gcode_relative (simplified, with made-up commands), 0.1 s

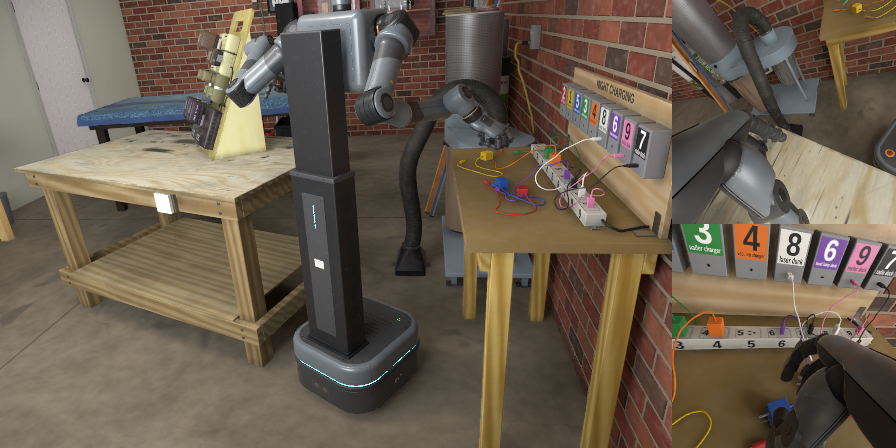R 278 -442 998, 41 10 -91, 7 -99 -8, 17, tips 17 23 108, 26 70 109, 6 44 75, -13 40 66. L 181 521 1141, -21 -4 -98, -92 34 18, 71, tips 17 13 122, 29 -104 124, 6 -44 75, -13 -40 67. Base. Camera -1244 -1138 1438, 66 64 -39, 67 -74 -8

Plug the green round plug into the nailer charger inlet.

T1 G91 G1 X6.8 Y1.7 Z-0.9 A-0.2 B-0.2 C1.0 S10.9
T1 M100 (thumb) 0.0 -2.0 -0.5
T1 M100 (index) 0.0 1.6 0.0
